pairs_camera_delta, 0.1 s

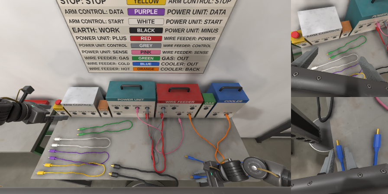R 283 431 684, -49 55 67, -2 -78 62, 26. L -416 70 591, 28 12 95, 88 38 -30, 110. Base. Head 0 51. Camera 820, 0 -62 -78

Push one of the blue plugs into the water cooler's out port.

R: position x=+0 y=+0 z=+0 grip=-26 | L: position x=+0 y=+0 z=+0 | base forward=+0 left=+0 turn_left=+0.0 | head pan=+0.0 tilt=-0.1
